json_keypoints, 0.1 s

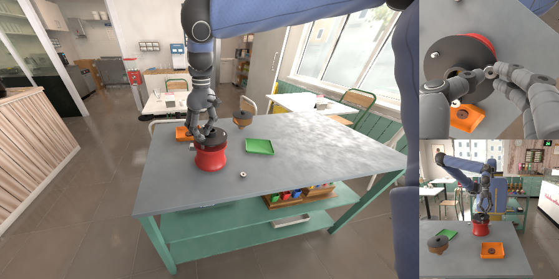R 622 -45 1039, 0 0 -100, -54 84 0, 12, tips 0 -18 176, 15 16 178, -15 18 178. Camera 143 -15 1335, 82 -10 -57, -12 -99 0
{"arm": {"points": [621.9, -45.6, 1159.2, 630.7, -58.8, 1039.1, 613.3, -31.6, 1039.2], "thumb": [0.0, -18.0, 175.7], "index": [15.2, 15.9, 177.5], "middle": [-15.2, 17.7, 177.6]}}

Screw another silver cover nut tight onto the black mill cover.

{"arm": {"points": [623.5, -44.7, 1159.1, 635.1, -52.1, 1039.1, 611.5, -36.3, 1039.2], "thumb": [0.0, -17.4, 175.4], "index": [15.2, 14.9, 177.2], "middle": [-15.2, 16.2, 177.1]}}
